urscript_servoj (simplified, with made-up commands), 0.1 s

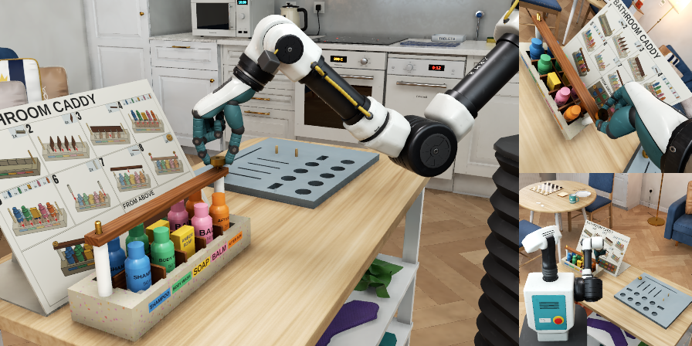R joints 46 -3 90 -10 -95 9, 633 -250 161, 0 2 -100, 98 -21 0, 11, tips 16 28 124, 16 64 126, 7 45 63, -11 43 56, -22 42 51. Torso joints 294. Base. Camera 772 625 429, -23 -92 -32, -97 24 -1
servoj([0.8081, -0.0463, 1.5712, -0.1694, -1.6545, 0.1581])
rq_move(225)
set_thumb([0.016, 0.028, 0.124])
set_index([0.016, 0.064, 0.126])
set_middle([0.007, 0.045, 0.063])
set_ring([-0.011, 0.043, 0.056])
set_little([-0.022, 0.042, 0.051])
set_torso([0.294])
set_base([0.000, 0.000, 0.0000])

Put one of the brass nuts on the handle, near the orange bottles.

servoj([0.8071, -0.0480, 1.5708, -0.1724, -1.6535, 0.1577])
rq_move(255)
set_thumb([0.016, 0.034, 0.122])
set_index([0.016, 0.057, 0.123])
set_middle([0.007, 0.045, 0.064])
set_ring([-0.011, 0.043, 0.055])
set_little([-0.021, 0.041, 0.052])
set_base([0.000, 0.000, -0.0002])
